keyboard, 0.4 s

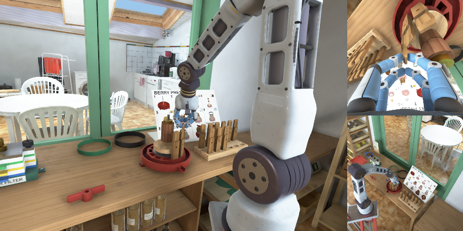R 62 260 811, -1 91 42, -100 1 -3, 4, tips 19 -9 146, 18 10 146, -18 5 146, -18 -6 146. Camera 437, 2 28 96, 100 -7 0

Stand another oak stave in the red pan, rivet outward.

> f2 x4
